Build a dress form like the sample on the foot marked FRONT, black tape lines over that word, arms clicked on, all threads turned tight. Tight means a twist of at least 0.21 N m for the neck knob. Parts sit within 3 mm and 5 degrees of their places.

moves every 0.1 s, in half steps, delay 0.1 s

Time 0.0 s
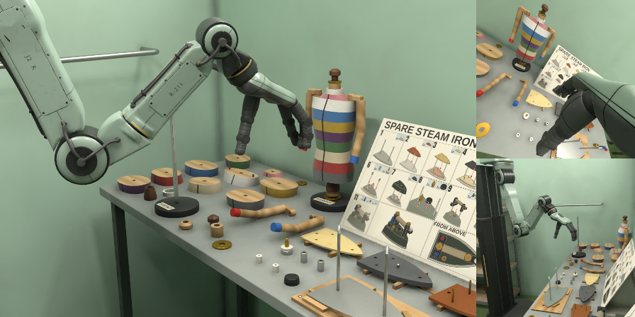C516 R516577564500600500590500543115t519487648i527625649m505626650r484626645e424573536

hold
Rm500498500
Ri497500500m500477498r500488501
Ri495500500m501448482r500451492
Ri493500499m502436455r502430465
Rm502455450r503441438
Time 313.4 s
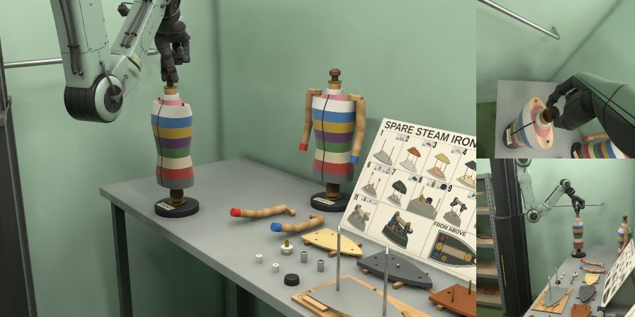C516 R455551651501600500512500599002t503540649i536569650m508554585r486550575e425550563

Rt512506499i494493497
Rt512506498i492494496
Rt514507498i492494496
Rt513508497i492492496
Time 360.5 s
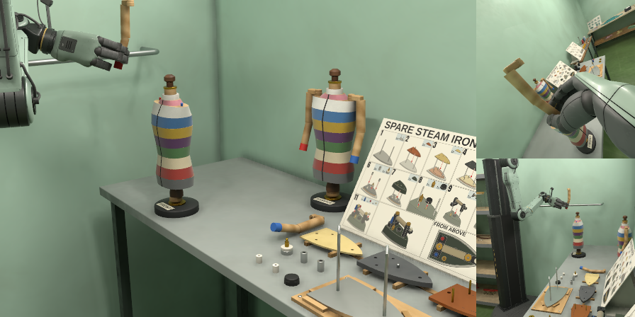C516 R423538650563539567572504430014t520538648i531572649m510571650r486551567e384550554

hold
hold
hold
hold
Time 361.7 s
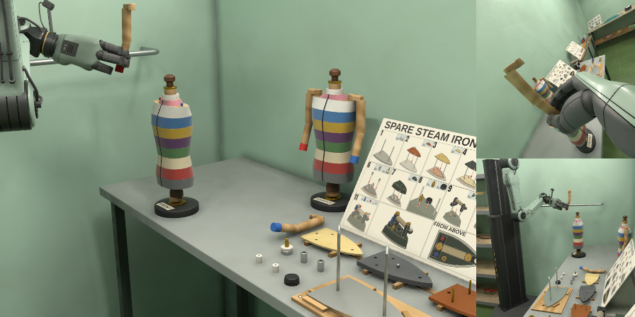C516 R423543650563539567572505431014t520538648i531572649m510571650r486551567e384554554

R500550500e501542496
R500548500e501540496
R500542498e500538498
R500538498e500538500
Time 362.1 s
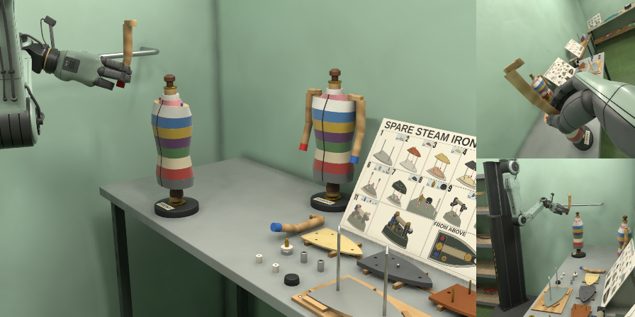C516 R423552650563538567572504430014t520538648i531572649m510571650r486551567e385563553

R500536500e500540502
R500538500e500540502
R500540500e500540500
R500538500t504536485e500540500
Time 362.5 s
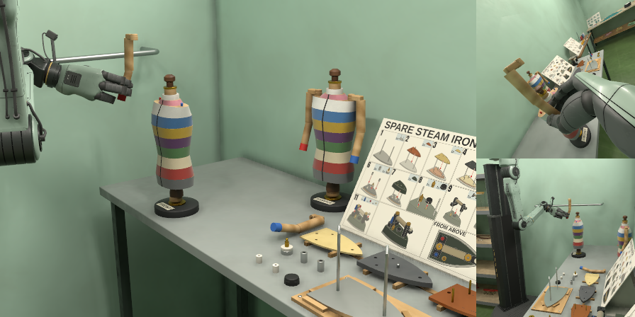C516 R423561650563539567572504430014t520538648i531572649m510571650r486551567e385572554

R500538500e500540500
R500540500e500540500
R500542500e500540500
R500540500e500540500
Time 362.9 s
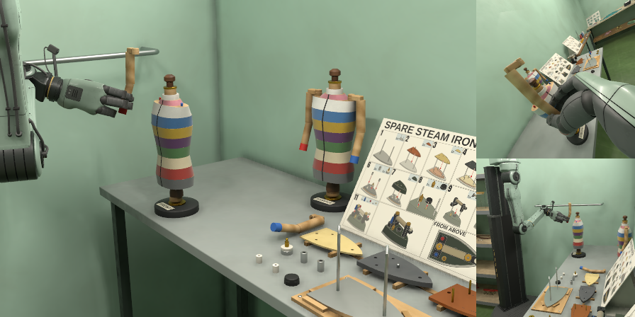C516 R423570650563539567572504430014t520538648i531572649m510571650r486551567e385581554

R500538500e500540500
R500536500e500540500
R500538500e500540500
R500538500e500540500
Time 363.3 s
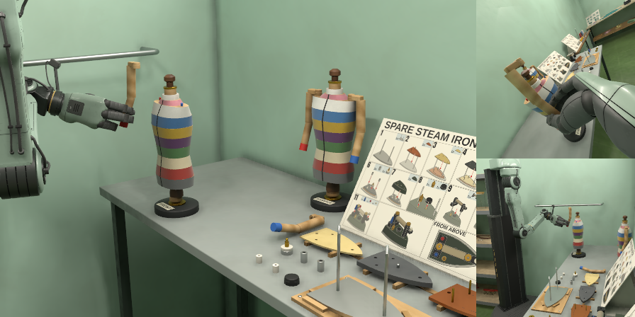C516 R423579650563539568572504431014t520538648i531572649m510571650r486551567e385590554

R500540500e500540500
R500538500e500540500
R500530498e499540504
R500518498e499530504
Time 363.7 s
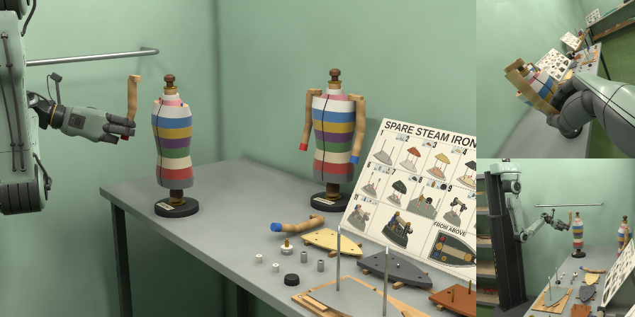C516 R423588650563539567572504431014t520538648i531572649m510571650r486551567e384599554

hold
Rt504536484i497484494m497481490
hold
hold
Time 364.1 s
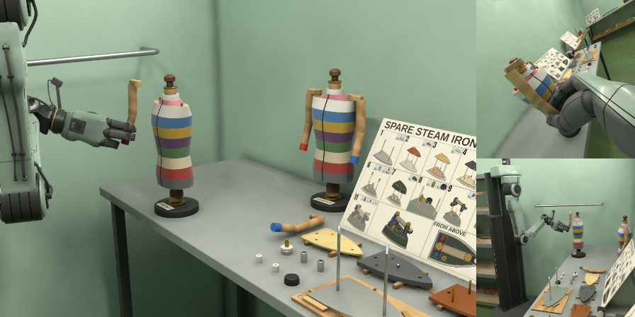C516 R423589650563539567572504430014t521538648i531572650m510571650r486551567e384601554

R513512530503506497500
R528524561506510493500
R536530569504510491500
R538530561504508493500
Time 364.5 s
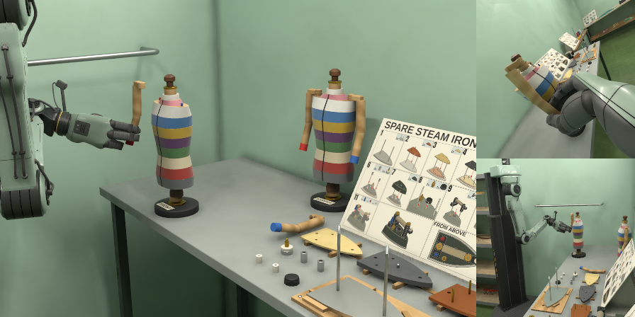C516 R429593660569534565568503426014t521538648i531572650m511571650r486551567e383599563

R533526543
R524520527
R514510512500500500500
hold
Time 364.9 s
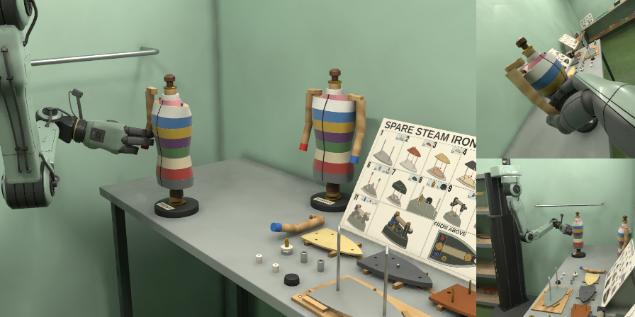C516 R435597667570532564566503425014t521538648i531572650m511571650r486551567e384598569

hold
hold
R500500500
hold
hold
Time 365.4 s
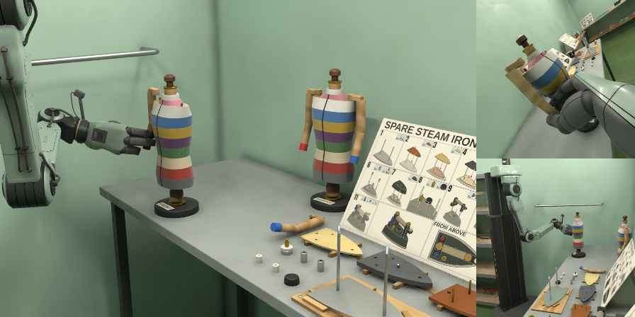C516 R435597667570532564566503425014t521538648i531572650m511571650r486551567e384598569

hold
hold
R505500495498496501500
R510502494495490503500
R510504494497490503500
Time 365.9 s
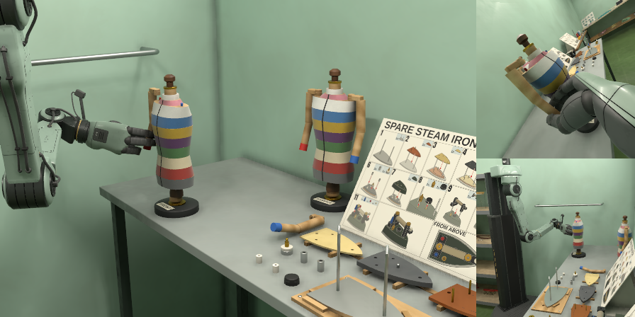C516 R436598666568534565569502428014t521538648i531572650m511571650r486551567e384599567

R507504496498494501500
R503504497
hold
hold
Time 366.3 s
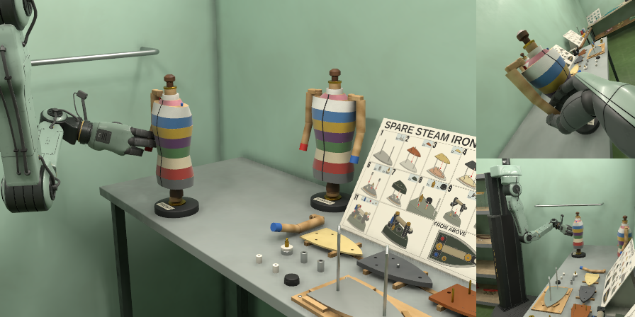C516 R436598666566535567571502429014t521538648i531572650m511571650r486551567e385599565

hold
R500502500
R500504500
R502506500
R502508500
